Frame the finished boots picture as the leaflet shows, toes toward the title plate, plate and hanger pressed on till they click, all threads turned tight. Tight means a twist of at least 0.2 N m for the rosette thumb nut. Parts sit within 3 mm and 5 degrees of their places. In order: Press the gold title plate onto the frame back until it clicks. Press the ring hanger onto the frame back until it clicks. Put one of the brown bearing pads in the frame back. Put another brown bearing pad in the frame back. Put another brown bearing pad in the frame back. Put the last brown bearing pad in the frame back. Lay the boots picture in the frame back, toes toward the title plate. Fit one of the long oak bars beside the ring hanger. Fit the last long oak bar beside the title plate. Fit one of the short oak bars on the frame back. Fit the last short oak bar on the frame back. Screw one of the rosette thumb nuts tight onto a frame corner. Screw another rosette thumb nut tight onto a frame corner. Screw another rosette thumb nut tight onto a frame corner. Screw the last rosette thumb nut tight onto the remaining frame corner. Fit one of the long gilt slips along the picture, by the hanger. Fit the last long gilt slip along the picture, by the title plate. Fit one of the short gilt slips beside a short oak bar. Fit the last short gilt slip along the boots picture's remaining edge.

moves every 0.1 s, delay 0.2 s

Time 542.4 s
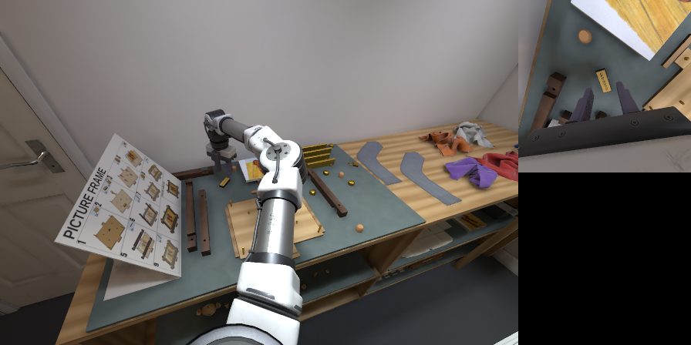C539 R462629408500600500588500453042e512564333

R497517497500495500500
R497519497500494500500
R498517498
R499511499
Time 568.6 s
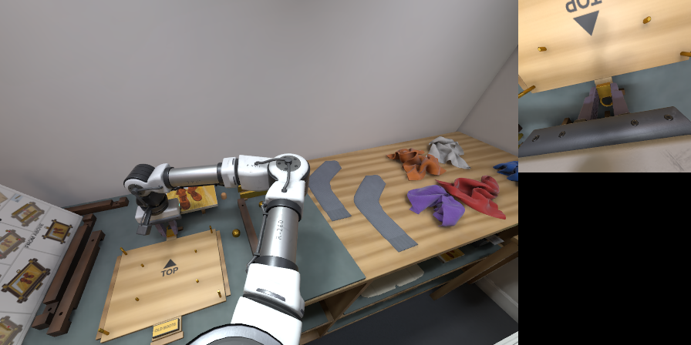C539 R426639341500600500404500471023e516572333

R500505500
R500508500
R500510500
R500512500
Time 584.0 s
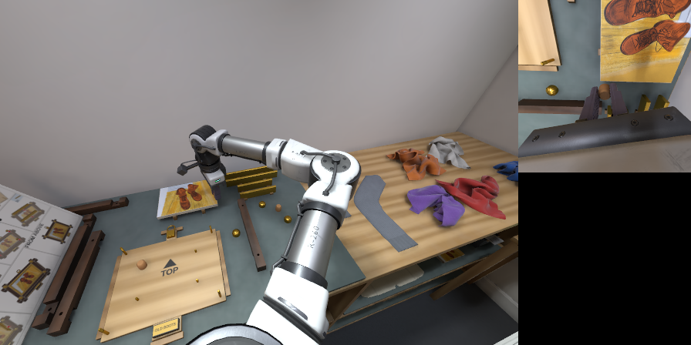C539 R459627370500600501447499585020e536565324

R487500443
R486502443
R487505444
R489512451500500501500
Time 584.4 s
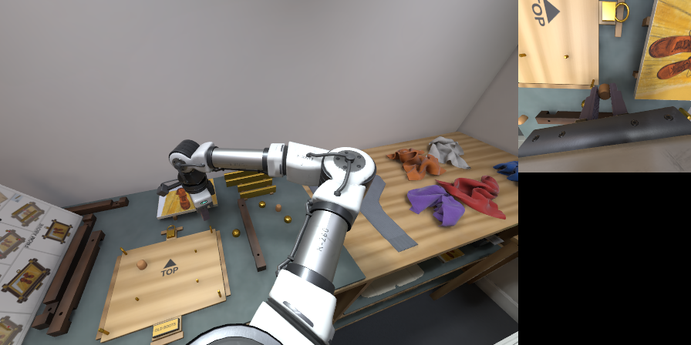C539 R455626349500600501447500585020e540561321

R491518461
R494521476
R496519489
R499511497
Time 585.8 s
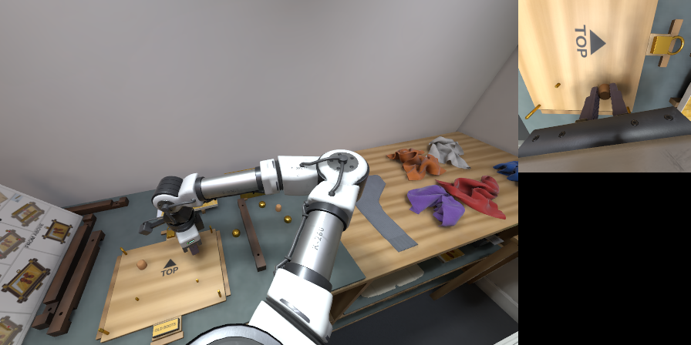C539 R449637327500600500447500585020e538563322

R500505500
R500505500
R500505500
R500505500
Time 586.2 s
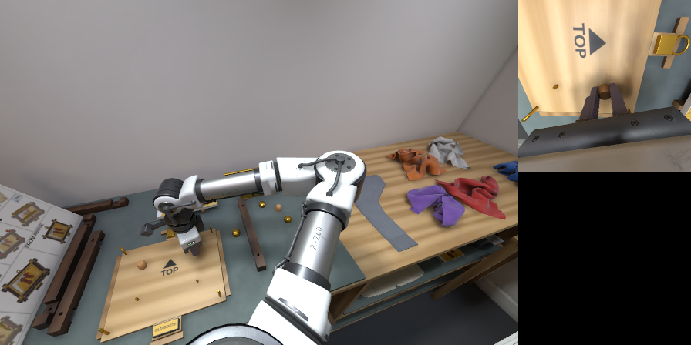C539 R449639327500600500447500585020e538564323

R500504500
hold
hold
R500501500500500500514
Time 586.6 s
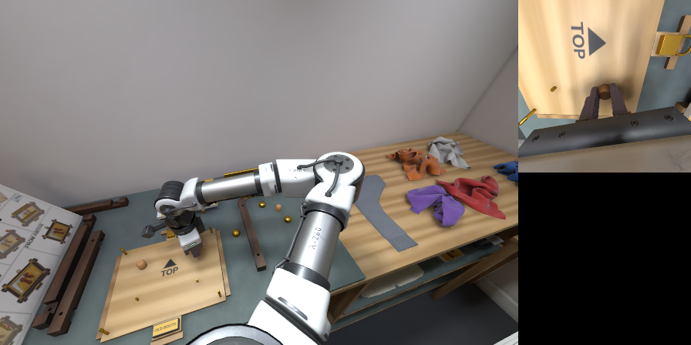C539 R449641327500600500447500585020e538565323

R500500500
hold
hold
hold
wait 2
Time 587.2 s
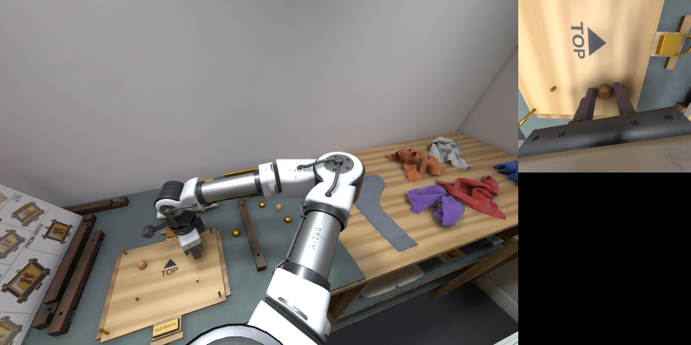C539 R450641327500600500447500585034e538565323

hold
R500493500
R501484501
R506476504
R513474509500500500508
R526479517
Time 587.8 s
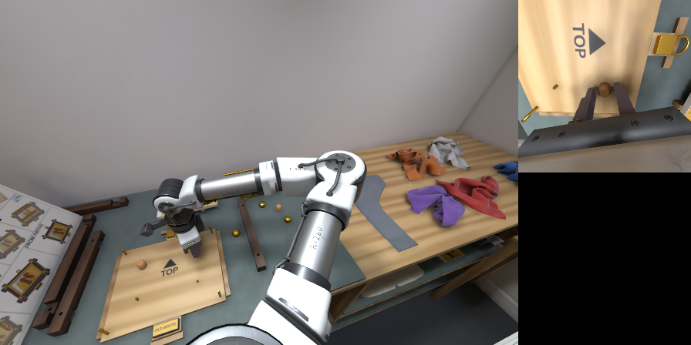C539 R450638327500600500447500585034e538563322

R536486523
R542493527e533505476
R544497528
R545499529
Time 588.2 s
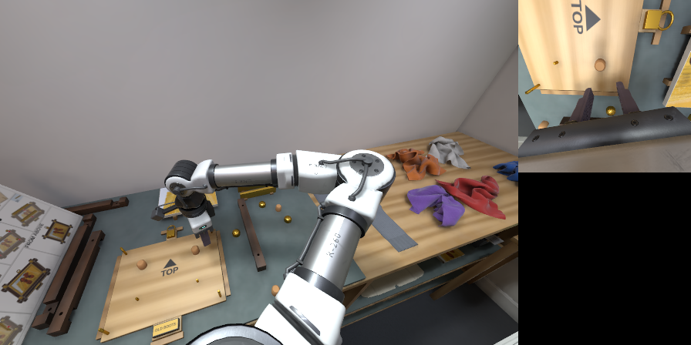C539 R459629333500600500447500585042e547560315

R545500529
R545500529
R544500529
R544500529500500500500
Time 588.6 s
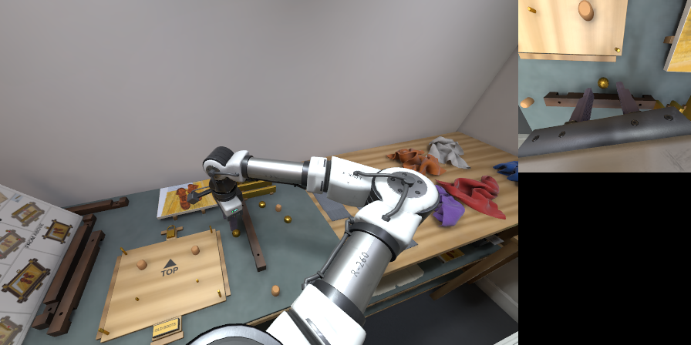C539 R478628345500600500447500585042e559562306

R545500529
R545501529
R544501528
R541502526
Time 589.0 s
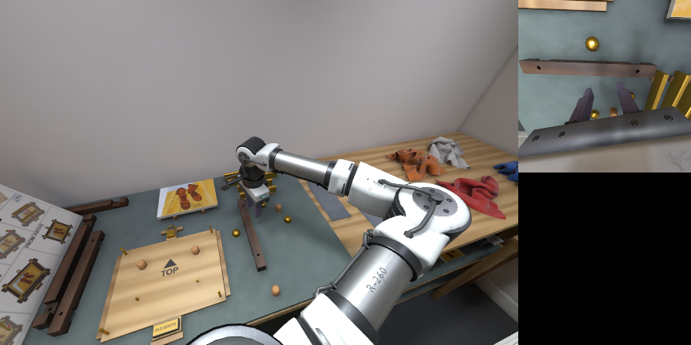C539 R497628357500600500447500585042e565564298

R535504523
R523507515
R512509508
R504507503
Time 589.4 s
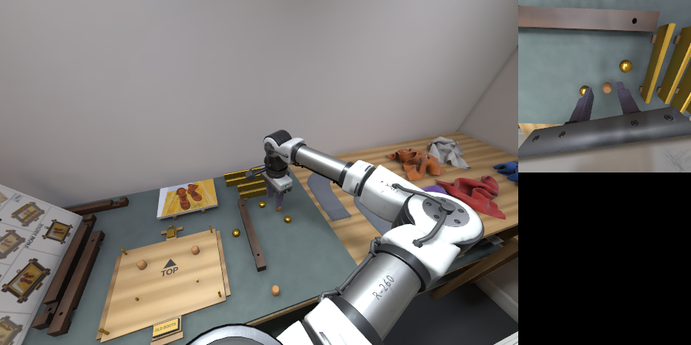C539 R514629368500600500447500585042e568566296

hold
hold
hold
R500504500
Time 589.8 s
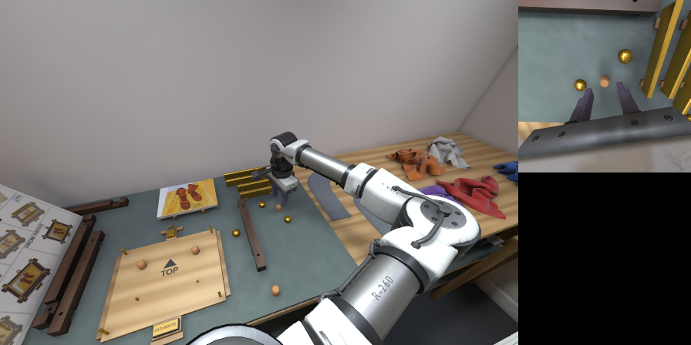C539 R517631370500600500447500585042e568568296

R500509500
R500514500
R500517500
R500518500
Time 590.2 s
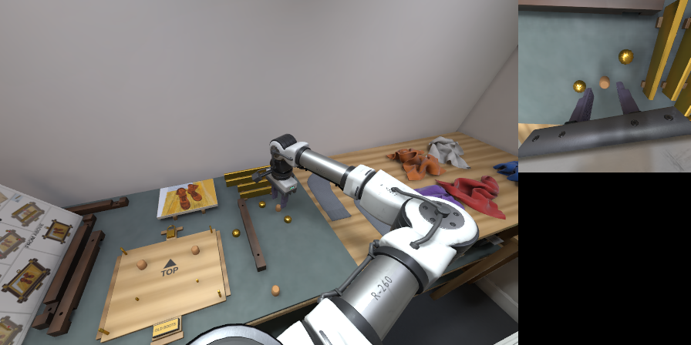C539 R517634370500600500447500585042e568569296

R500517500
R500513500
R500510500
hold
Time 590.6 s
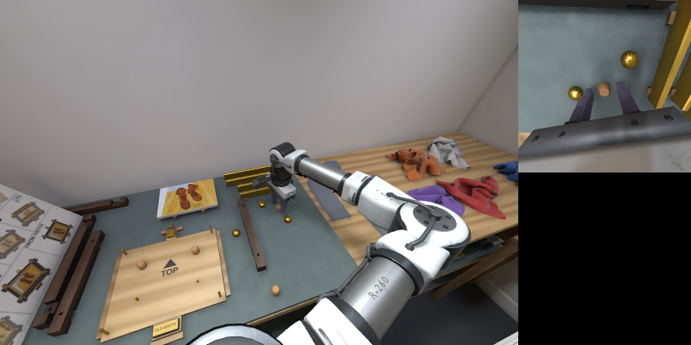C539 R517641370500600500447500585042e568572296

hold
hold
R500500499500500500460
R500500499500500500460
R500500500500500500460
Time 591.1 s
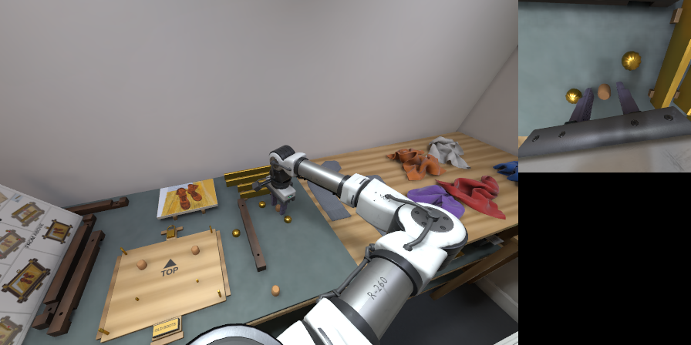C539 R517643370500600500447500585042e568573297

hold
hold
R500500500500500500468
hold
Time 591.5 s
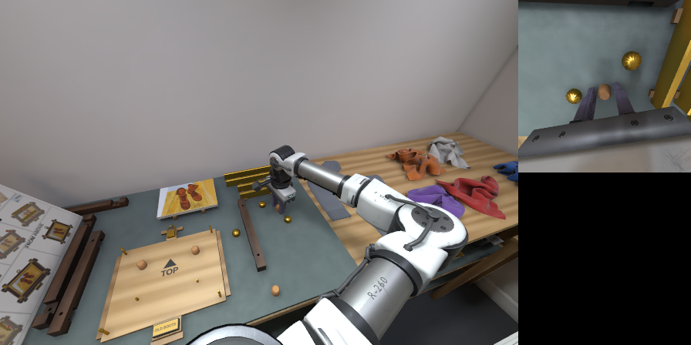C539 R517643370500600500447500585025e568573296

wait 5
R500493501
R501485504
R503477515
R505475528
